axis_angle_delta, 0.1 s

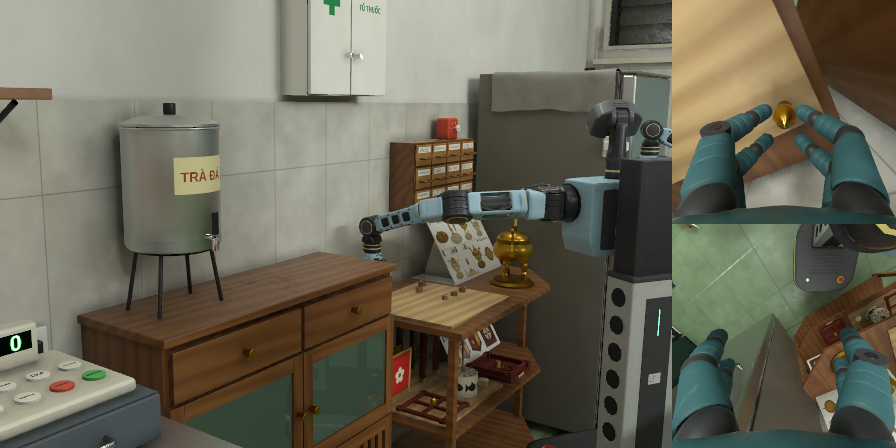R 218 -299 371, 0 0 -100, 0 100 0, 112, tips 19 -66 131, 19 66 131, -19 66 131, -19 -66 131. L 415 662 59, 0 -1 -100, -4 100 -1, 23, tips 18 19 131, 19 -20 131, -19 -20 131, -19 20 131. Base. Camera -1698 1624 676, 92 -36 -17, -37 -93 0

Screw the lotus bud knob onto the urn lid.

right position: 0.0 0.0 0.0; rotation: 0.95 0.31 0.05 0.1; thumb: 0.0 0.0 0.0; index: 0.0 0.0 0.0; middle: 0.0 0.0 0.0; ring: 0.0 0.0 0.0
left position: -0.1 0.0 -2.0; rotation: 0.87 0.50 -0.05 0.7; gripper: 1.4; thumb: 0.0 -0.6 0.0; index: 0.0 0.5 0.0; middle: 0.0 0.5 0.0; ring: 0.0 -0.5 0.0
base: 0.0 0.0 0.0
